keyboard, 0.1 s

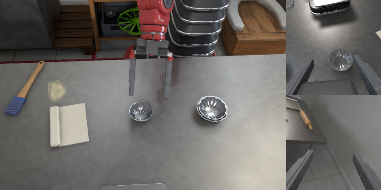R -476 340 1004, -50 29 -82, -85 -33 40, 80. L 29 566 426, -5 70 -71, -100 0 8, 80. Camera 642, 2 80 59, 100 -2 0

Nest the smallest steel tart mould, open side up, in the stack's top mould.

L> a6 f6 s4
